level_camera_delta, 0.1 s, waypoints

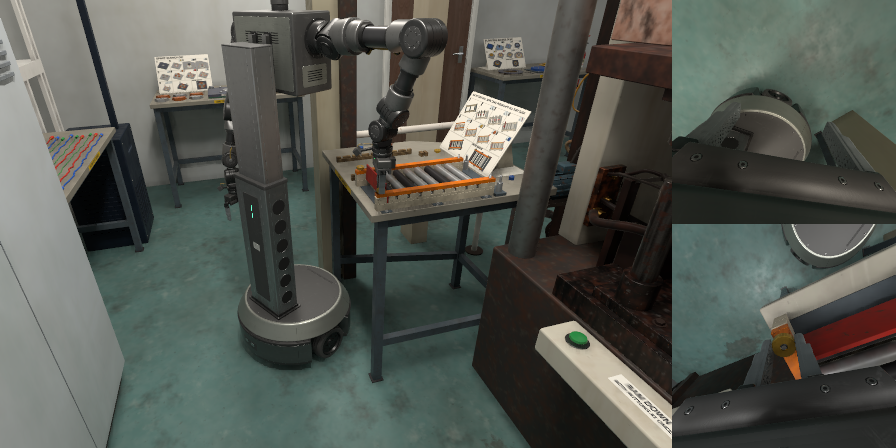R 144 602 1354, -1 100 0, -7 0 100, 29. L -526 987 1936, 0 100 0, 57 0 82, 110. Base. Camera 1549, -1 48 88, 100 2 0

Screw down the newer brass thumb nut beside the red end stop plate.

R500500500500417499504 L500500500500501500500 B500500500
